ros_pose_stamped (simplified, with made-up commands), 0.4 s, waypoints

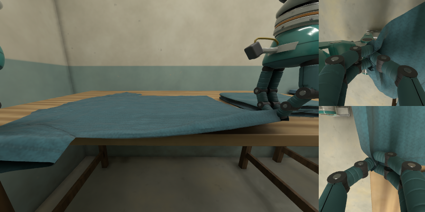R 396 -252 50, -8 -1 -100, 100 0 -8, 0, tips 0 -4 146, 12 10 147, -12 9 146. L 289 257 54, -35 0 -94, 94 0 -35, 0, tips 0 5 146, 12 -6 146, -12 -6 146. Base. Head 0 15. Camera 182 0 116, 97 0 -26, 0 -100 0
right_pose: {position: {x: 0.3965, y: -0.2524, z: 0.0500}, orientation: {x: -0.705, y: -0.708, z: 0.031, w: 0.026}}
right_gripper: {position: 0.0000}
right_thumb: {thumb_x: 0.0000, thumb_y: -0.0038, thumb_z: 0.1456}
right_index: {index_x: 0.0115, index_y: 0.0096, index_z: 0.1469}
right_middle: {middle_x: -0.0115, middle_y: 0.0089, middle_z: 0.1464}
left_pose: {position: {x: 0.2888, y: 0.2565, z: 0.0539}, orientation: {x: -0.697, y: -0.694, z: 0.127, w: 0.128}}
left_gripper: {position: 0.0000}
left_thumb: {thumb_x: 0.0000, thumb_y: 0.0048, thumb_z: 0.1456}
left_index: {index_x: 0.0115, index_y: -0.0060, index_z: 0.1464}
left_middle: {middle_x: -0.0115, middle_y: -0.0056, middle_z: 0.1462}
base: {forward: 0.0000, left: 0.0000, turn_left: 0.000}
head: {pan: -0.002, tilt: 0.260}

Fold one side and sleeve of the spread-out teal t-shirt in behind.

right_pose: {position: {x: 0.3880, y: -0.2524, z: 0.0497}, orientation: {x: -0.706, y: -0.707, z: 0.033, w: 0.028}}
right_thumb: {thumb_x: 0.0000, thumb_y: 0.0217, thumb_z: 0.1297}
right_index: {index_x: 0.0115, index_y: -0.0109, index_z: 0.1371}
right_middle: {middle_x: -0.0115, middle_y: -0.0105, middle_z: 0.1369}
left_pose: {position: {x: 0.2796, y: 0.2564, z: 0.0548}, orientation: {x: -0.696, y: -0.692, z: 0.135, w: 0.136}}
left_thumb: {thumb_x: 0.0000, thumb_y: -0.0208, thumb_z: 0.1293}
left_index: {index_x: 0.0115, index_y: 0.0137, index_z: 0.1366}
left_middle: {middle_x: -0.0115, middle_y: 0.0122, middle_z: 0.1365}
base: {forward: 0.0002, left: -0.0001, turn_left: 0.000}
head: {pan: -0.005, tilt: 0.260}
